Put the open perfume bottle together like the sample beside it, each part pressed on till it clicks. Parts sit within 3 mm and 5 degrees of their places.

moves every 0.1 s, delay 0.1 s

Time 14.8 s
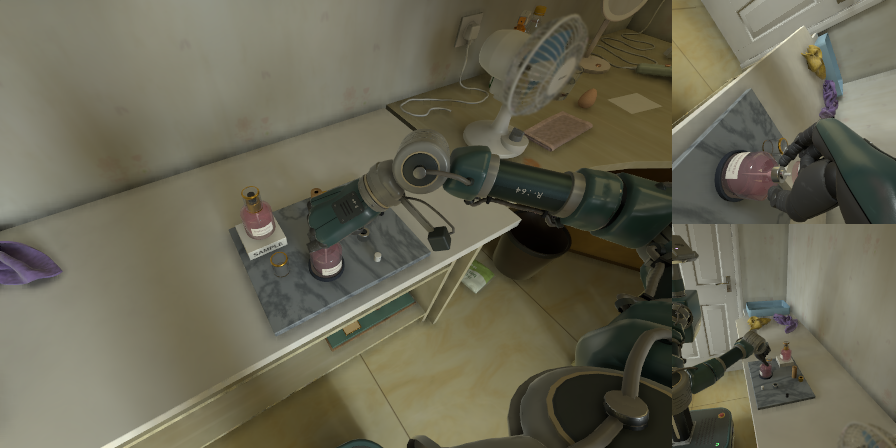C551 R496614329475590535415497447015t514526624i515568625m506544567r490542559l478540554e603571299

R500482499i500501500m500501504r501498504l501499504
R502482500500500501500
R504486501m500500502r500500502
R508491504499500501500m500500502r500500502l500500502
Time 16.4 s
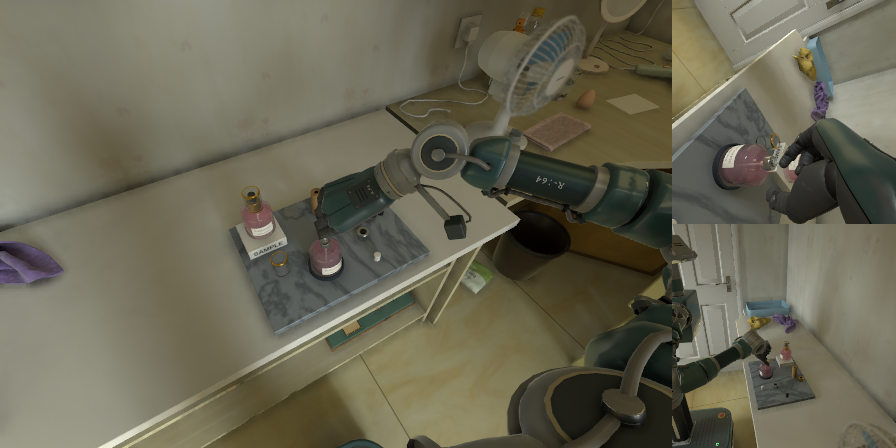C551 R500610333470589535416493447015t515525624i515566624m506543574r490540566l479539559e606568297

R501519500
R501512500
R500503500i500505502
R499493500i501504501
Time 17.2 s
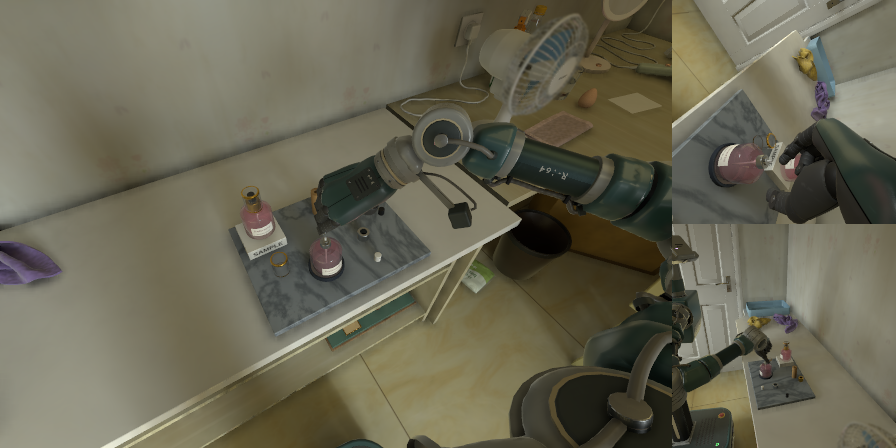C551 R501605332473590534416495447017t515525624i516571627m506543574r490540566l479539559e605568297

hold
hold
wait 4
R497497509500504500500t500495500i500505500
R495495520499508500500t500494500
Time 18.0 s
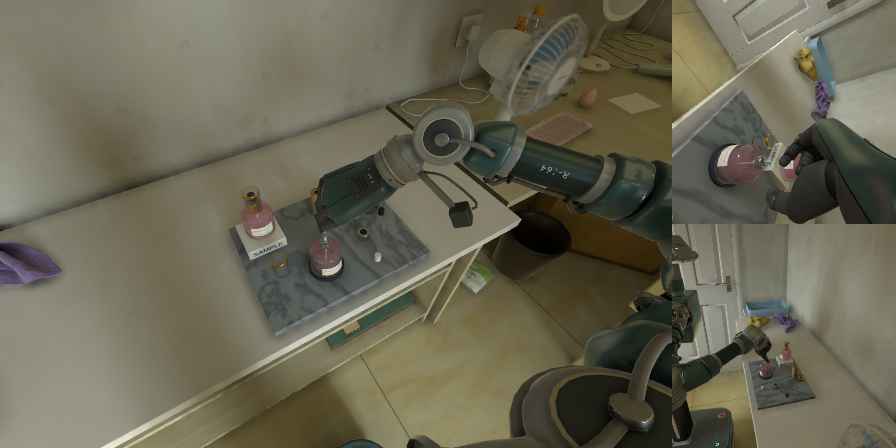C551 R501605332474590534415495447016t515525624i515569626m506543574r490540566l479539559e605568297

R494497528498512500500
R494501531497515500500
R494504530497517499500e490503511
R494505528497517499500
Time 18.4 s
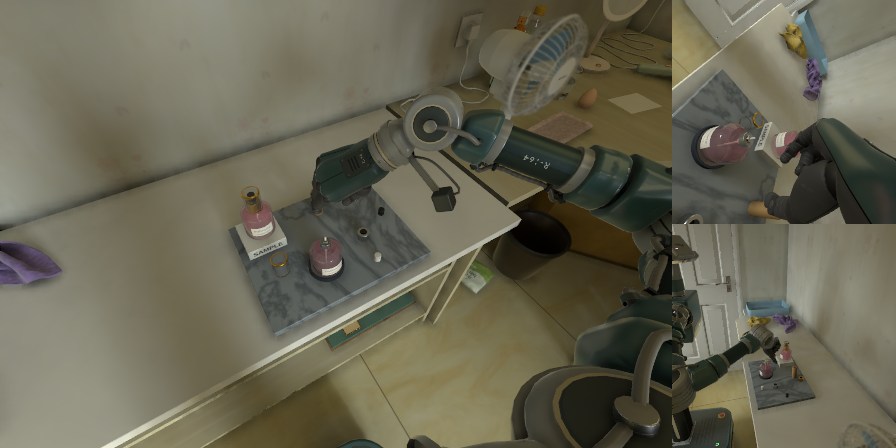C551 R498605345481592535407494465024t515520624i515574626m506543574r490540566l479539559e600570302

R494505527498517500500
R494506526498517500500
R494507526498517499500
R494509526498516499500
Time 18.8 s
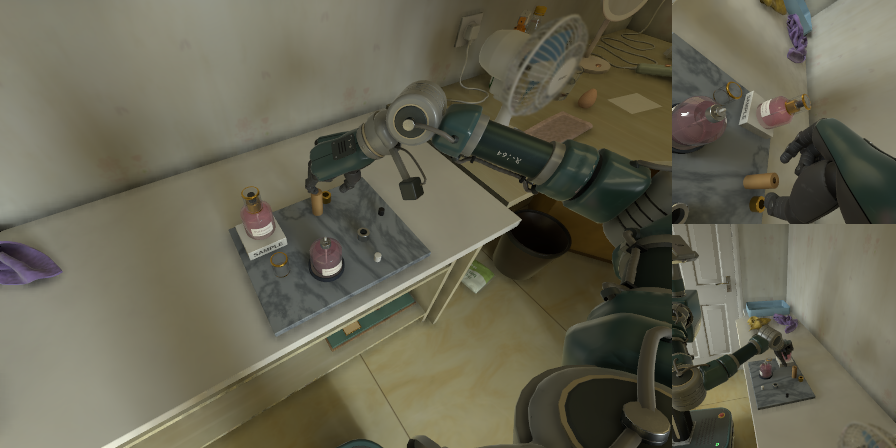C551 R496608357490593534401494490024t515519624i515574626m506543574r490540566l479539559e595573307

R495511527498516500500
R495514527498516500500
R495521524498515500500
R495528520498513499500
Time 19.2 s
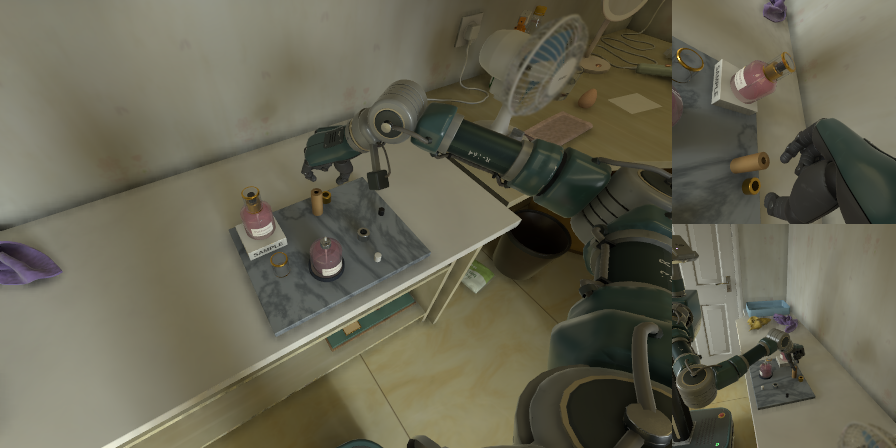C551 R494613369499595532401494514024t515519624i515574626m506543574r490540566l479539559e588576311

R497528511499508499500
R499523503500503500500
R500512499
hold
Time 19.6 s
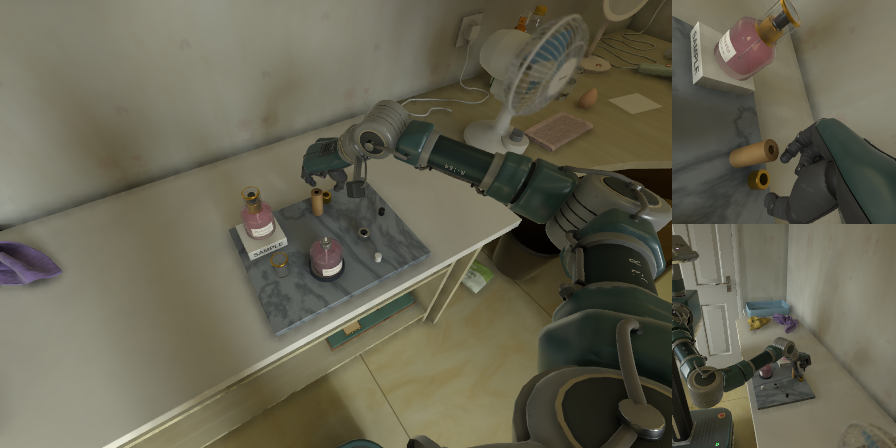C551 R494625373503595530403495524024t515519624i515574626m506543574r490540566l479539559e586580312

hold
hold
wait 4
R500506499t500505500i500493500e501499500
R501513499
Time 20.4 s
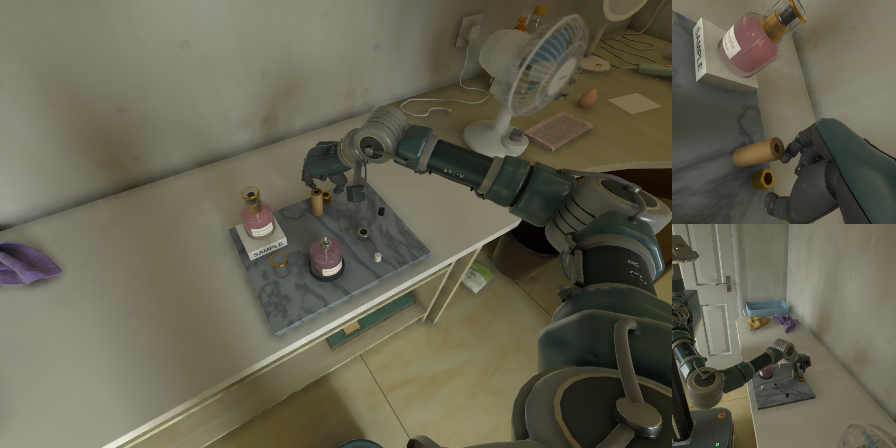C551 R494625373502595530403495524024t515519624i515573626m506543574r490540566l479539559e586580312

R501513499t500505500i500493499
R500509498t500504500i500493499
R499504498501500500500t500504500i500494500
Rt500504500
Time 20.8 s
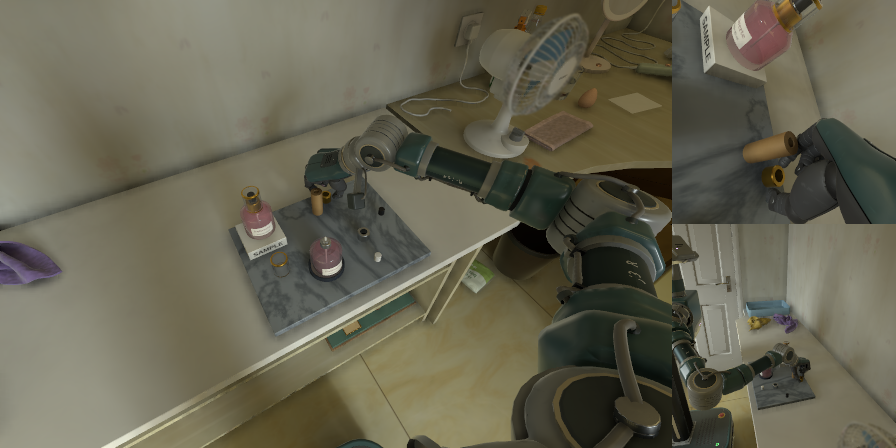C551 R494630373503595530403495524014t515525624i515565625m506543574r490540566l479539559e586581311

Rt500499500i500499500
Rt501504499i501496498r500500499
Rt501508498i502492497m500500497r500500497l500500497
Rt501511497i502491497l501500497
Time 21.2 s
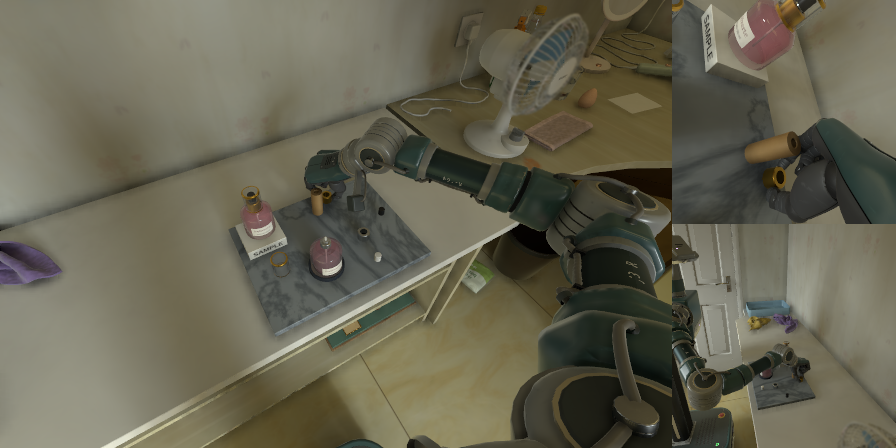C551 R494630373503595531403495524012t515526624i515562625m506543574r490540566l479539559e586581311

Rm500500497r500500497
Ri501491498m500500497r500500497l501501498
R500497499m500500497l501501498
R500487499m500500497r500500497l500500498
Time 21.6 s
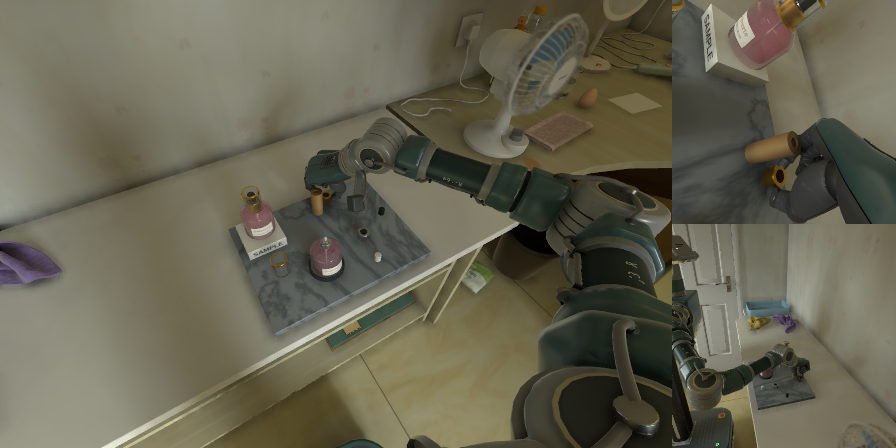C551 R494630373503595531403495524010t515528624i516562625m507544570r490540562l479540556e586581311

R499475498m500500497r500501497l500500498
R499462496500499500500
R500454491500496500500m500500497r500501497l500501498
R500458476500490500500
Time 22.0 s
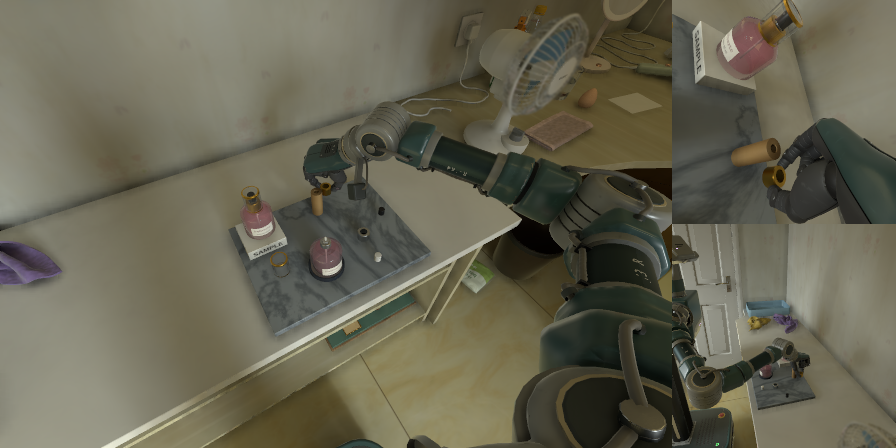C551 R494618372502595531403495523010t515528624i516562625m507544567r490541559l479540554e587576312

R501468462500485499500m500500497r500501498l500501498
R501477456500482499500t501510498i501490497m500501498
R501484456499481500500r500501499l500501499e516489489
R501488456499481500500m500501499r500501499
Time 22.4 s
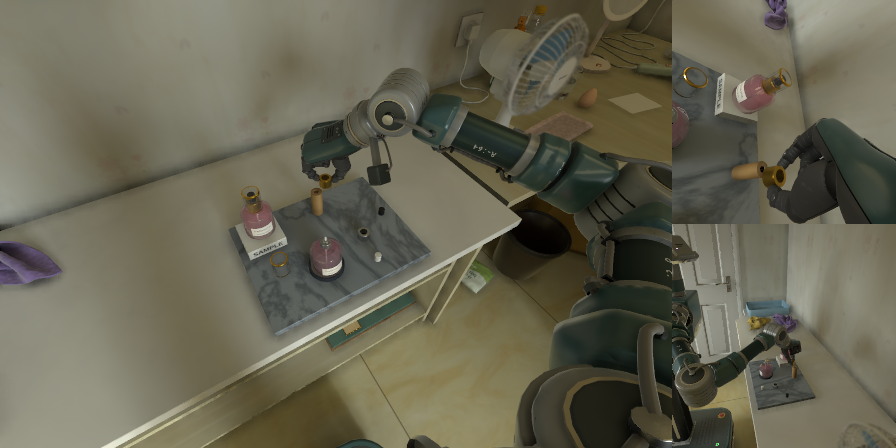C551 R494605357496595531400495500011t516528624i516562625m507544563r490542557l478541551e593571309

R501490455499481500500
R500495452499482500500
R500500453499483500500
R500507463499487500500
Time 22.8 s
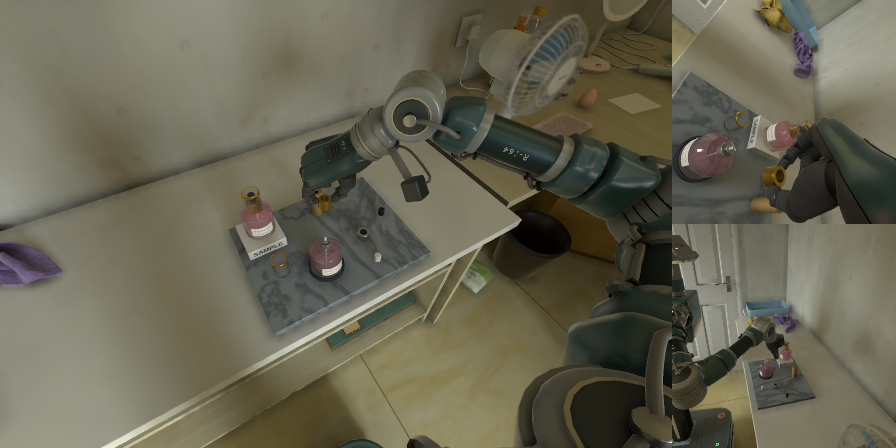C551 R495602338488595528404495473011t516528624i515562625m507545563r490542556l478542551e599569304

R500512476499491500500
R500509488
R500503495500499500500
hold
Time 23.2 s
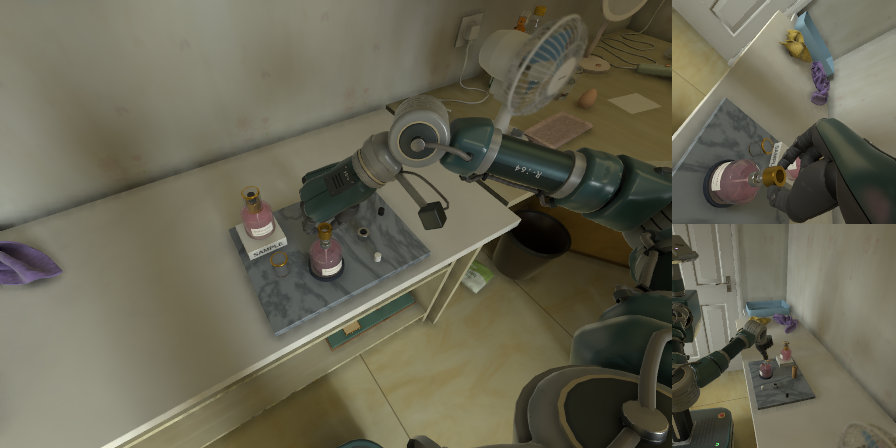C551 R495605329485595526407495463011t516528624i515562625m507545563r490542556l478542551e600570302

R499500499
hold
hold
hold
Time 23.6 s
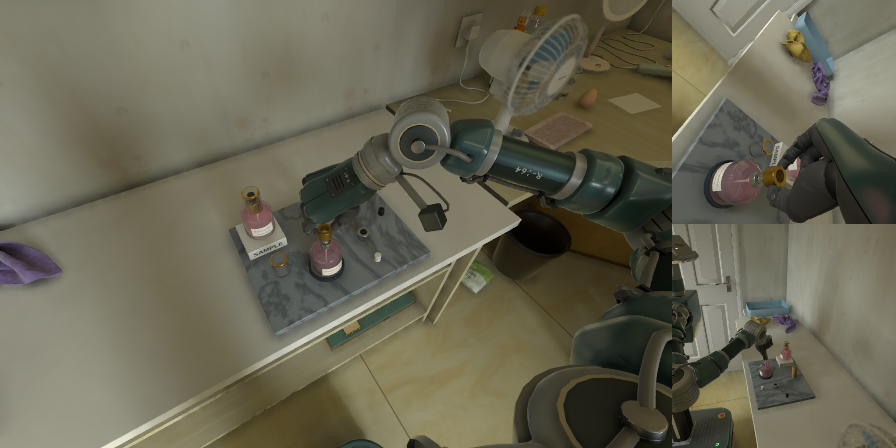C551 R495605329484595526407495463011t516528624i515562625m507545563r490542556l478542551e600570302

R499500499
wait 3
R500502499
R501505499
R501508499
R500510498
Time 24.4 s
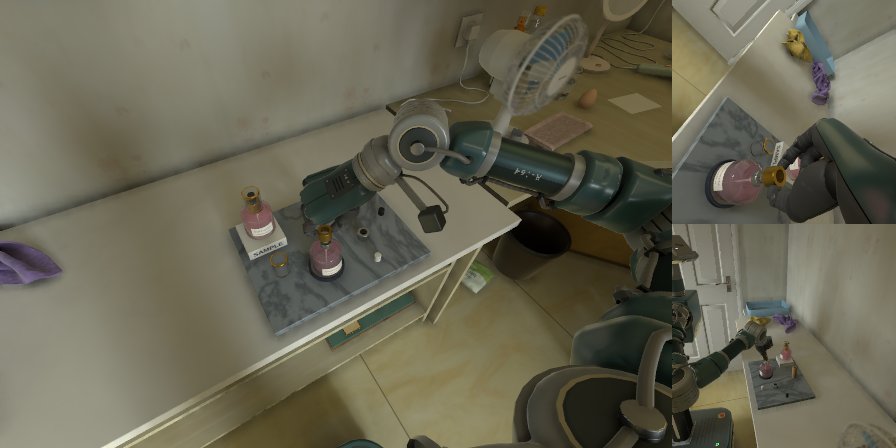C551 R496607329485595526407495463011t516528624i515562625m507545563r490542556l478542551e601570302

R499510498
R499508499
R499507499
R499506499
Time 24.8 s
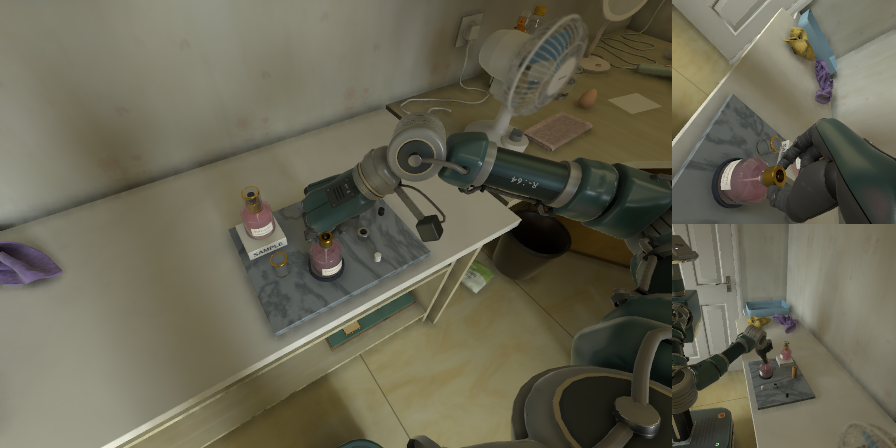C551 R496611329485595526407495463011t516528624i515562625m507545563r490542556l478542551e601571302

R499505499
R499504499
hold
hold
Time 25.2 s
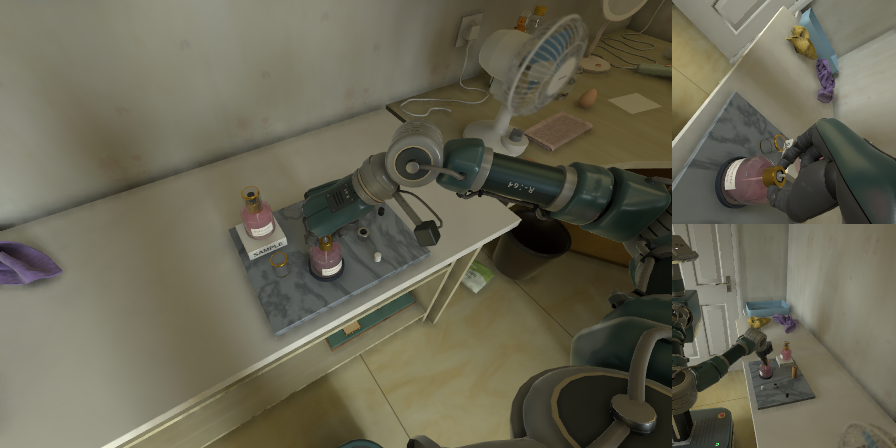C551 R495613329484595526407495463011t516528624i515562625m507545563r490542556l478542551e601572301

hold
Rt500505499i501495498
Rt501500500i500499500
Rt500499500i500501500
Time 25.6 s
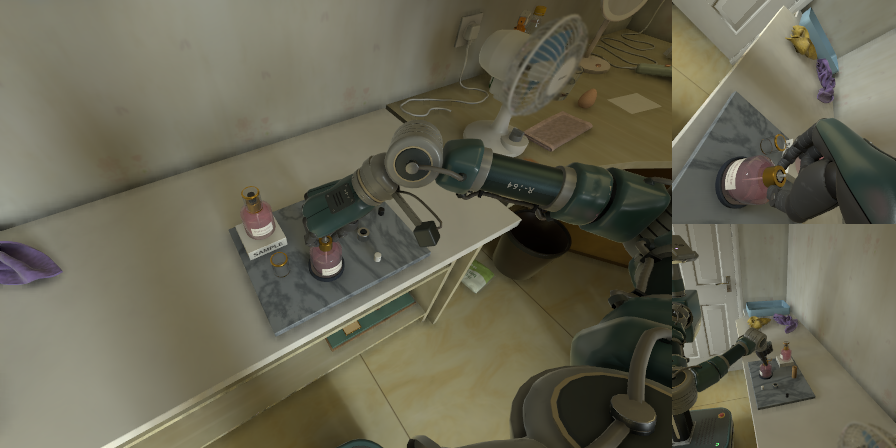C551 R495613329485595526407495463012t515527624i515563625m507545563r490542556l478542551e601572301

Rt500498500i500502500
R500500499t500498500i500502500
Rt500497500i500502500
Rt500498500i500502500
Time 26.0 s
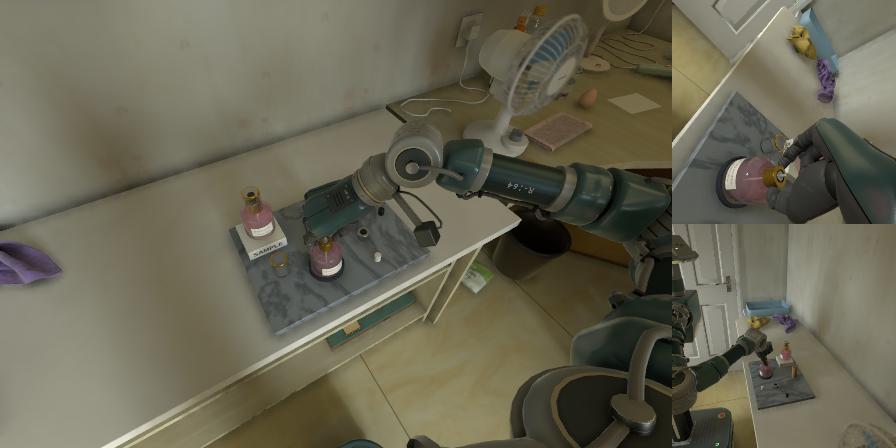C551 R496613329485595526407495463015t516525624i515565625m507545563r490542556l478542551e601572301

Rt499500500i500504500m500499505r500500503l501498502
R499496498t500501500m500499506r500499504l500499503
R499491498m500500507r500500506l501498506
R500487498502499501500m499500506r500500504l500500504
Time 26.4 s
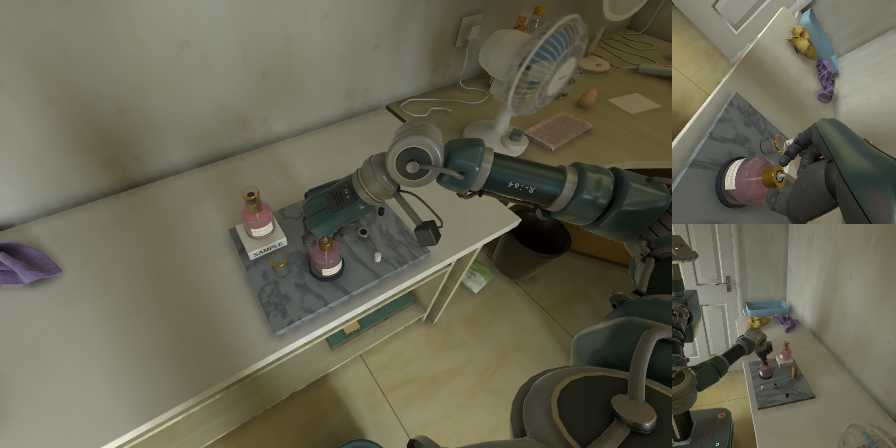C551 R496612329485595526407495463017t515525624i515569625m507544568r490542560l478540554e601571301

R502486498505499505500m500500502r500500504l500500502
R502490497506500506500m500500502l500500502
Rm500500502
R499499499r500500502
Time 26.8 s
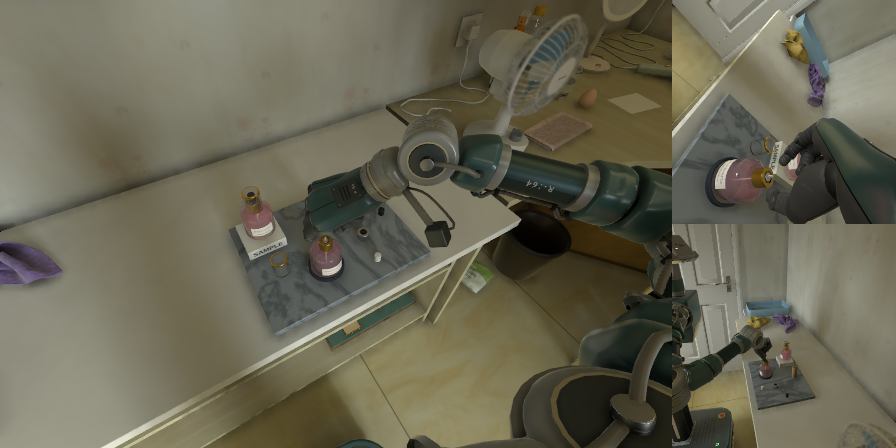C551 R496608329479592532408492462017t515525624i515569625m507544572r490542564l478540558e604569299

Rm500500502l500500501
Rr500499501
Rt500505500i500495500m500500501r500499501l501499501
Rt499510500i500489500
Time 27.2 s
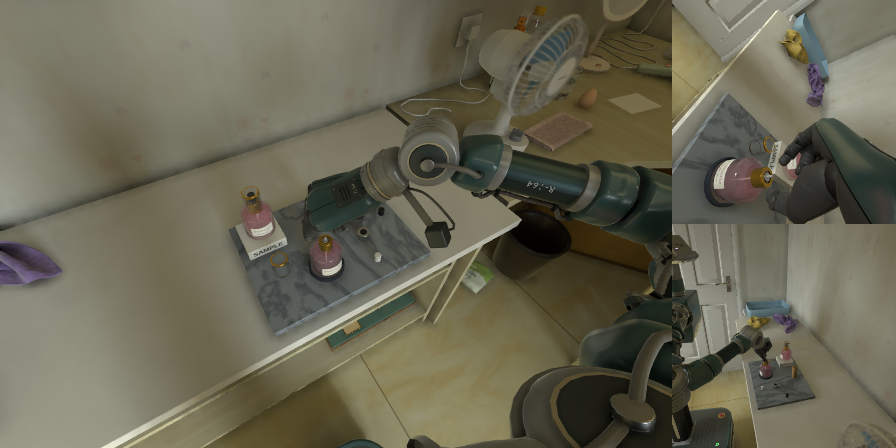C551 R496608329479592532408492462016t515526624i515569625m507544574r490541565l478540559e604569298

Rt500501500i500499500
Rt500501500i500498499m500500499r500500499
Rt500501500i500496500m500500501r499500500
Ri500496500
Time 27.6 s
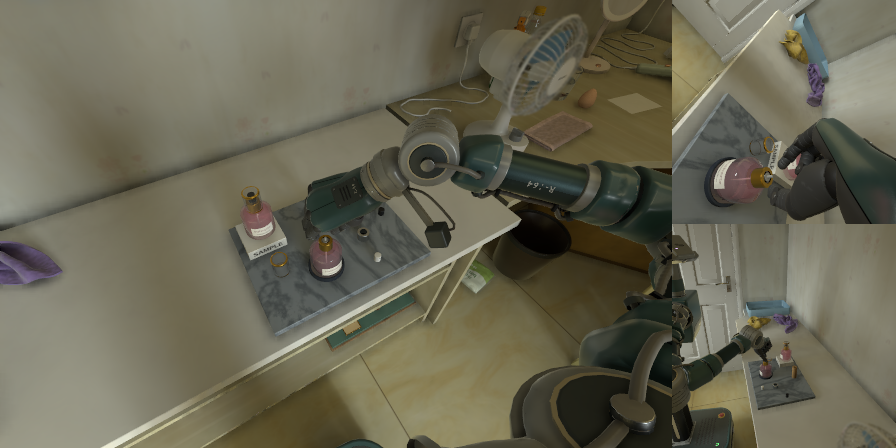C551 R496608329479592532408492462009t515530624i515563625m507544574r490541565l479539559e604569298

Rt500504500i500496500m500500501r500500501
Rt500504500i500498500
Rt500500499i500498500m500500499r501500500
Rt500501500i500499500
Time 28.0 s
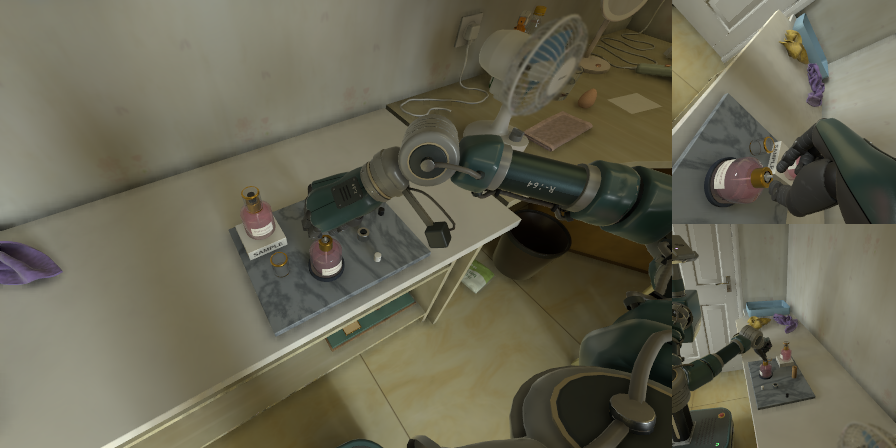C551 R496608329479593532408492462003t515534624i516558626m507544574r490540566l479539559e604569298

Ri500498499
Rr499500499
Rt500500501i500501500m500500501r499500500
Rt500499500i500500501m499500500
R499501499t500500499m500500499r500500499l500501499
R499504499t500502500i500501500m499500500r500500501l500501500
R499508499i500501500m500500501
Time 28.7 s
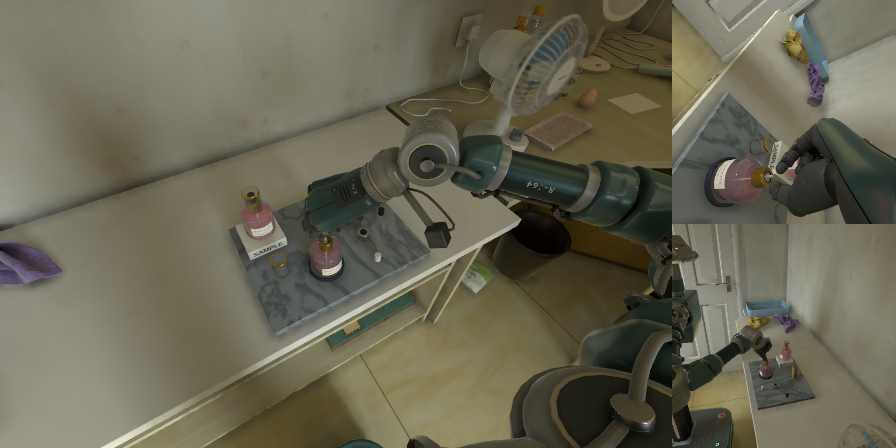C551 R496608329479592532408492462002t515534624i516557626m506544573r490540565l479539559e604569299

R500510499m500500501r500500501l500500501
R500511499
R500512499
R500515499t502499500
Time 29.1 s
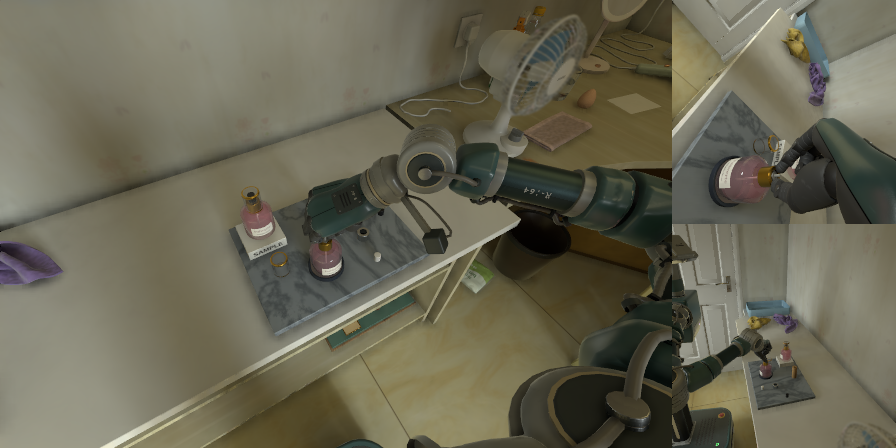C551 R496611330478592533408492462000t512537624i516559626m506544575r490540566l478539560e604570299

R500518499
R500519499t504497501
R500520499t505497501
R500521500t506497502
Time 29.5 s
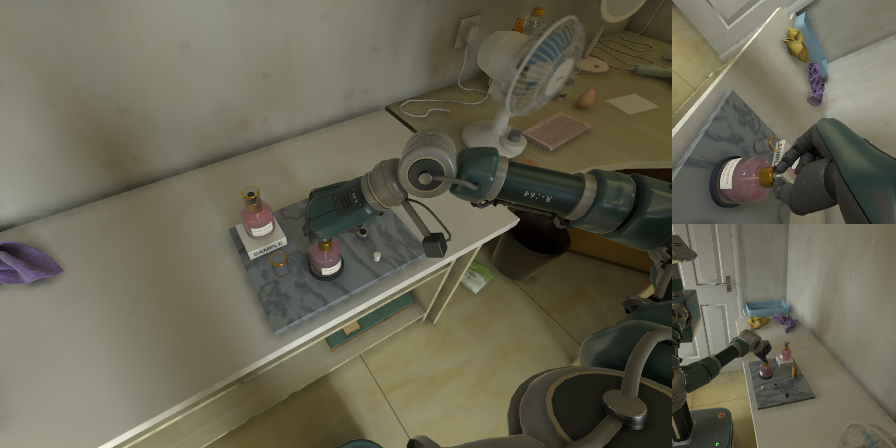C551 R496612330477591534408491462000t511537623i516558625m506544575r490540566l478539560e604570299

Rt507497502
R500516500t508496502
R499508500t509496502
R498498501t509495502i500499500
R498489500t509495502
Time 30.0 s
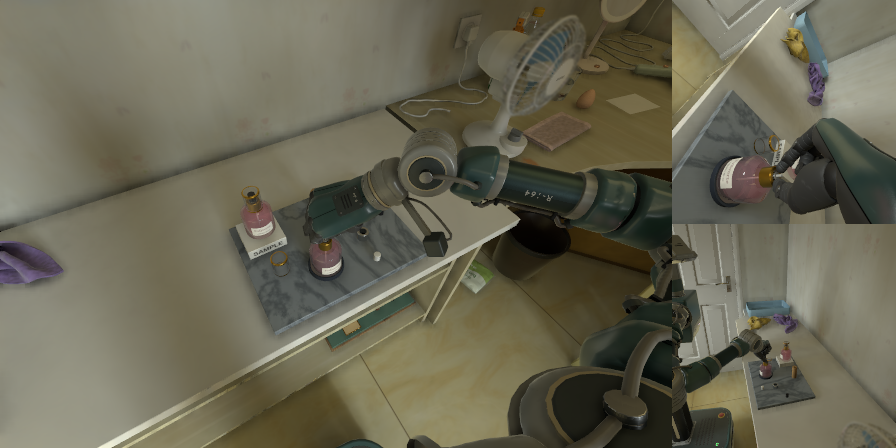C551 R496611330478592533408492462000t513537624i516559626m506544575r490540566l478539560e604570299

R499486499
R499489498t500499500
Rt495502499
hold
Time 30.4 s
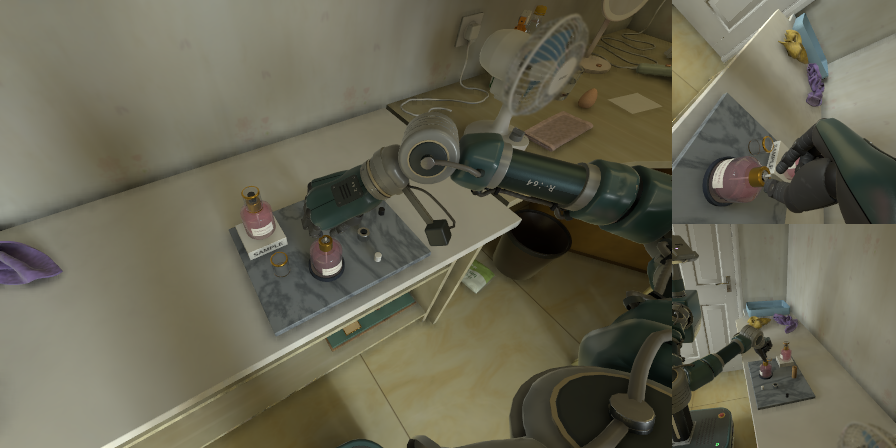C551 R496607329479592532408492462003t520533625i516558626m506544575r490540566l478539560e603569299

Rt496502499
R503498502500501500500t498496500i499506500
R508493509500503500500t499490500i499511500
R516494518501505500500
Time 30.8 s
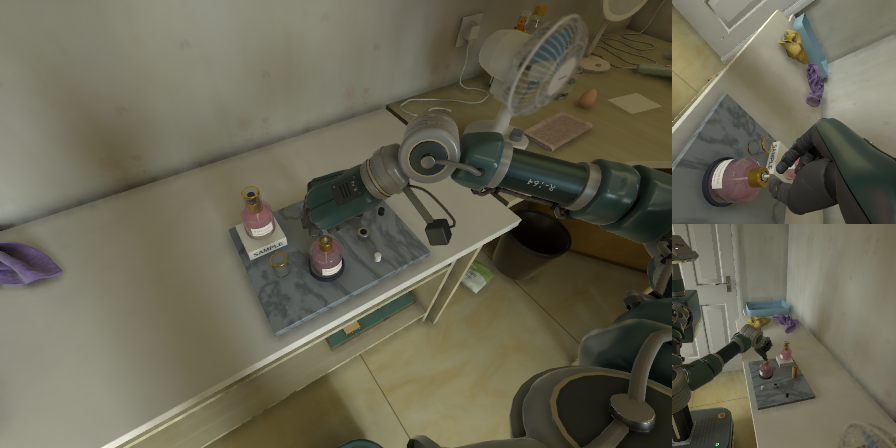C551 R497606330479593532407492463004t515533625i516560625m506544575r490540566l478539560e604568298

R523503526501507499500
R527511531501510499500
R528516532502511499500
R528519531503511499500
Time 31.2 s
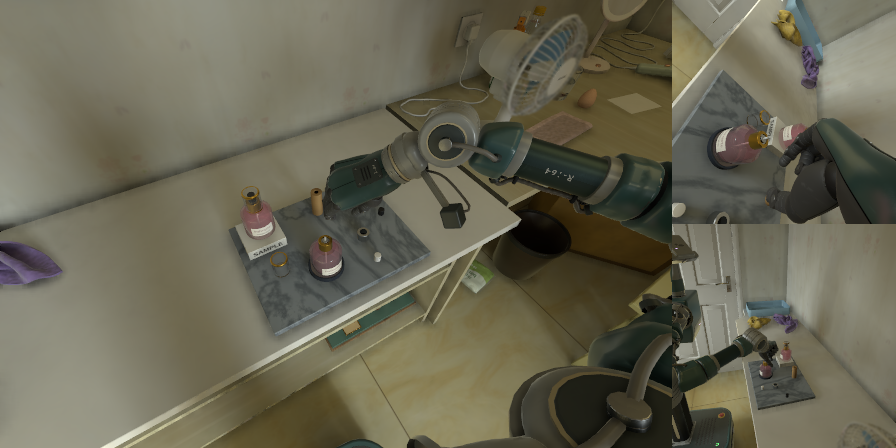C551 R507608343484592535404493475016t515525624i515569626m506544575r490540566l478539560e608566293

R527521531502512499500
R526522530502511499500
R525524528502510499500
R521522523502508499500
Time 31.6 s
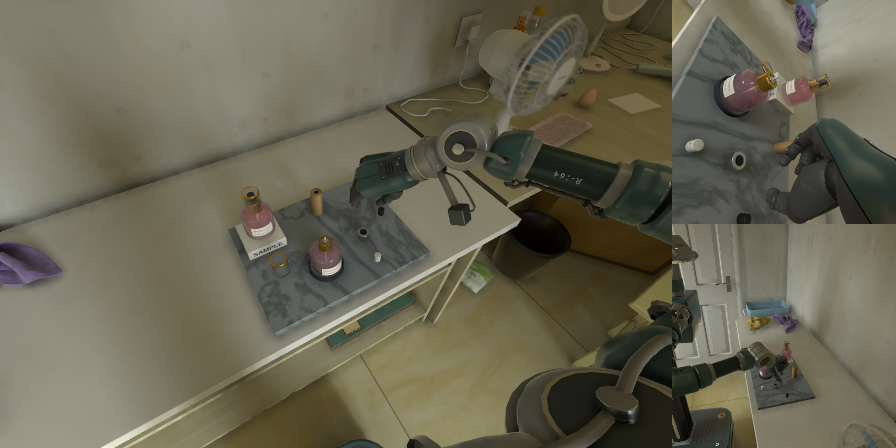C551 R519618356491591540401495490017t515525624i515569626m506544575r490540566l478539560e610565291

R514519516501505499500
R507513508501503500500
R502506502
hold
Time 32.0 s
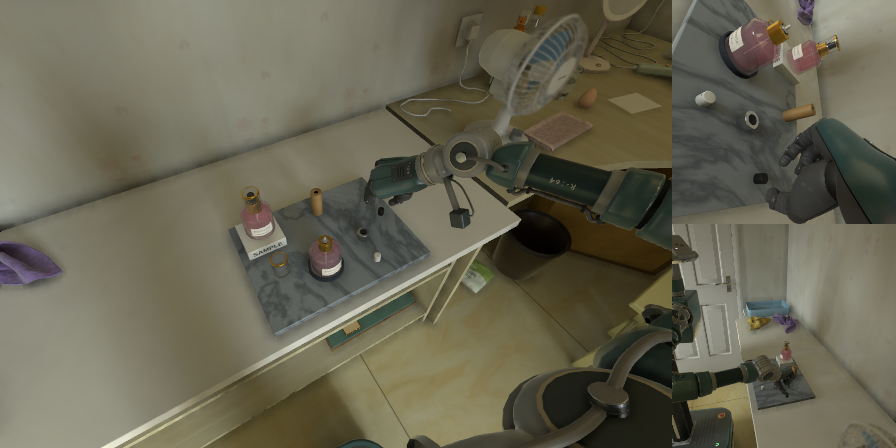C551 R525625363494591541400495498017t515525624i515569626m506544575r490540566l478539560e609566291

hold
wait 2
R499498499
hold
hold
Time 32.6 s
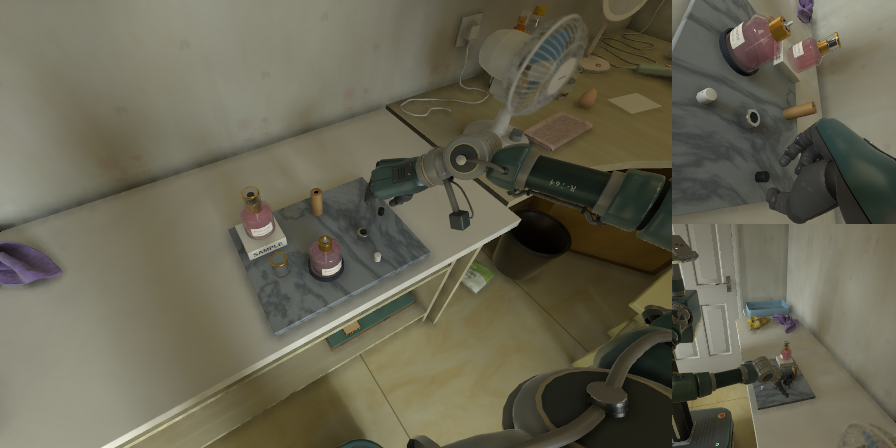C551 R525625363494591541400495498017t515525624i515569626m506544575r490540566l478539560e609566291

hold
R499507499t500506500i500494500
R499513499500500499500
R499513499t500506500i500494500
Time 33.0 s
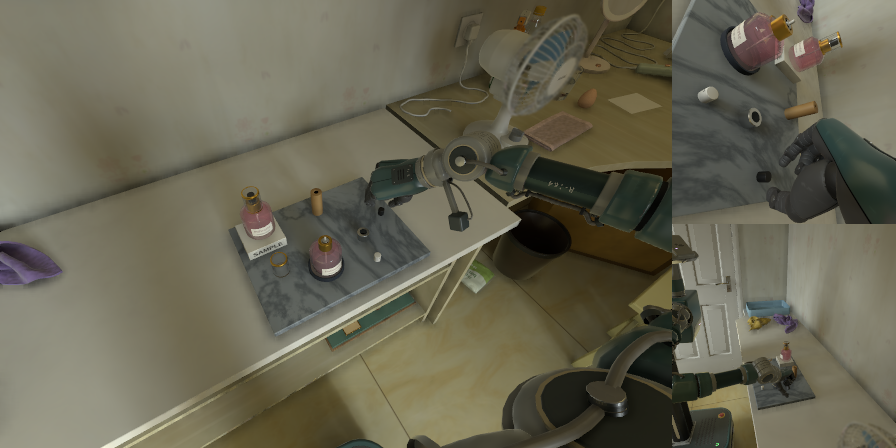C551 R525628363495591541400496498011t515529625i515565626m506544574r490540566l478539560e609567291

R499508499t500505500i501494500
R500504498t500505500i501494500
Rt500505500i501494500
Rt500505500
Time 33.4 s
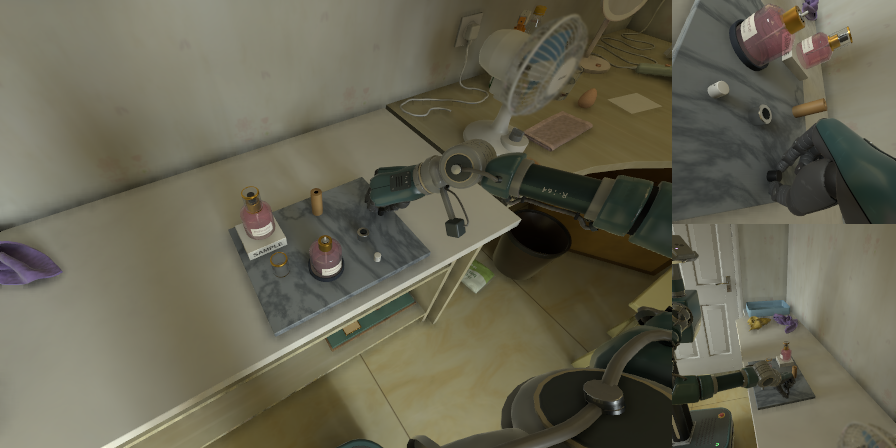C551 R525630363495591541400496498003t515533625i516559626m506544574r490540566l478539560e609568291

R499500499t501504498i501495498m500500499r500500499
Rt501508497i501491496m500500497r500500497l501500498
Rt501508497
Rt501509497i501491497m500500497r500500497l501500497
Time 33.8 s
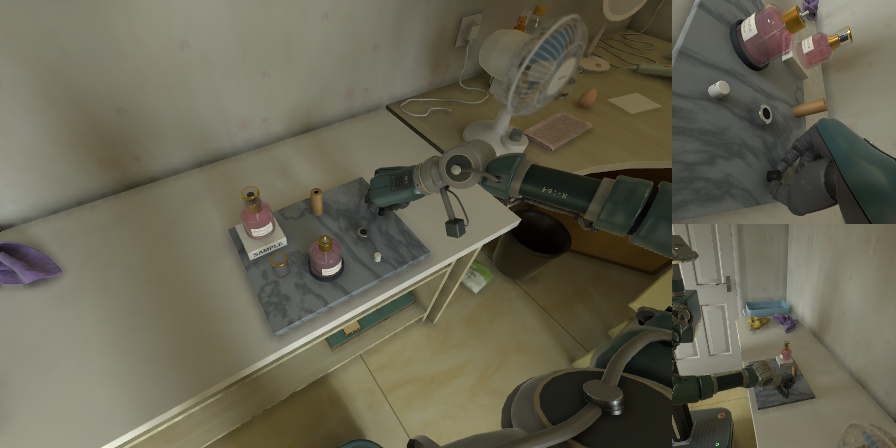C551 R525630363495591541400496498002t515534624i516557625m506544572r490540564l479539558e609568292

Rm500500497r500500497l501500497
R499497498m500500497
R497489496500498500500m500500497r500500497l500500498
R494479493500496500500m500500497r500500497l500500498
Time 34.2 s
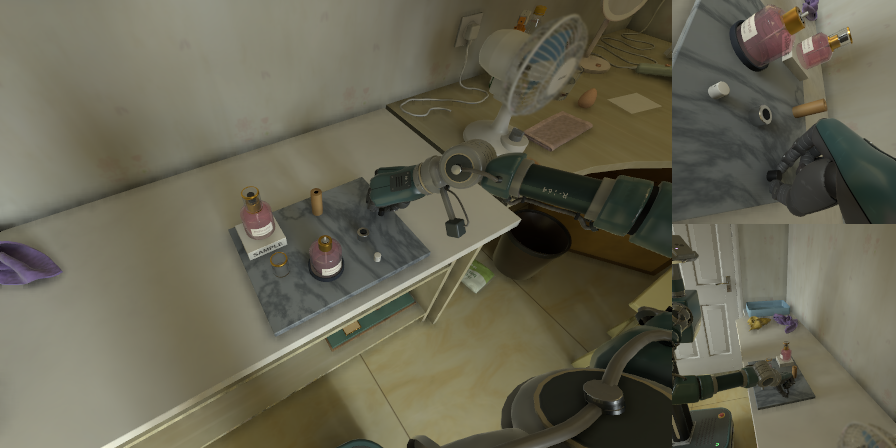C551 R524629363495591541400496496002t515534624i516558625m506544569r490540561l479539555e609567291

R486472483500492500500
R478470474501488500500m500500497r500501497l500501498
R473471468500485500500
R472474466500483500500e497498505
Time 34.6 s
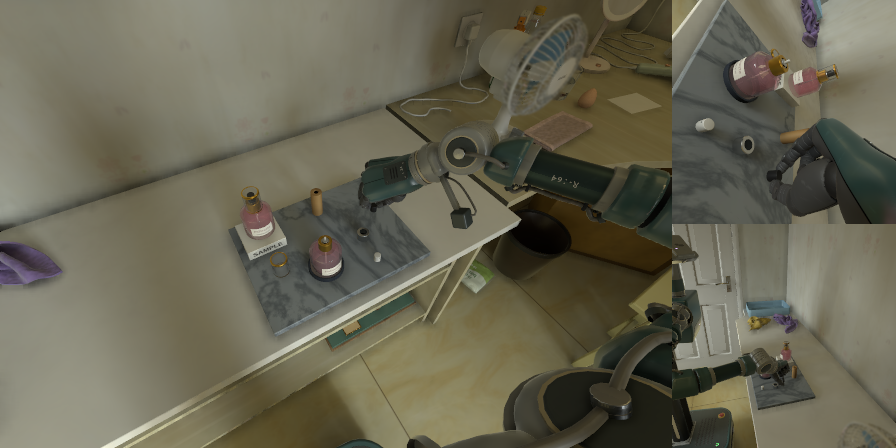C551 R516616353488591540402496480002t515534624i516558625m506544566r490541558l479540553e609566292

R470477465500483500500m500500497r500501498l500501498e495499508
R470479465500483500500
R469481465500484500500
R471484466499486501500m500501499r499502499
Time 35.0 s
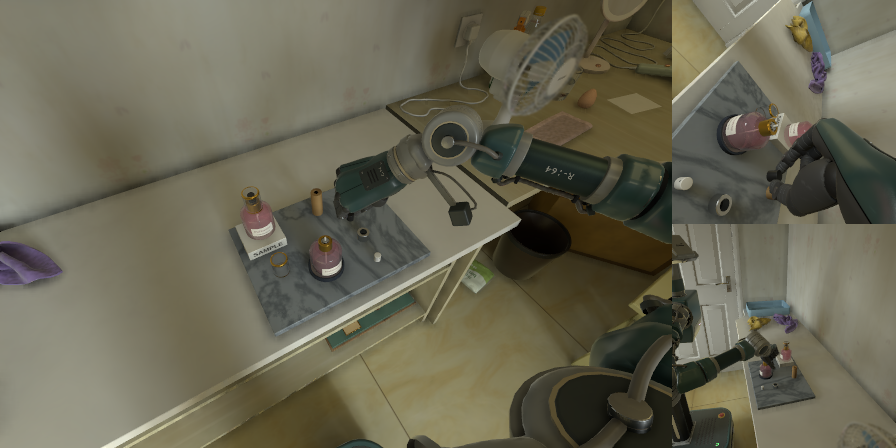C551 R503607338478591537410496456002t515534624i516558625m507544563r490541556l478541551e606567296

R476491472499490501500
R483498479500493500500
R491501488
hold
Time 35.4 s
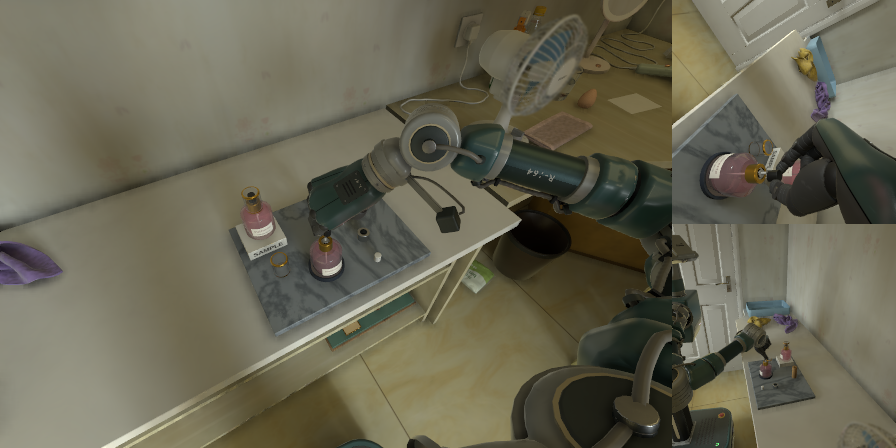C551 R496605329474591533415496447002t515534624i516558625m507545563r490543556l478541551e603569300

R499500499
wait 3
R499500499
R499502499
R499504499
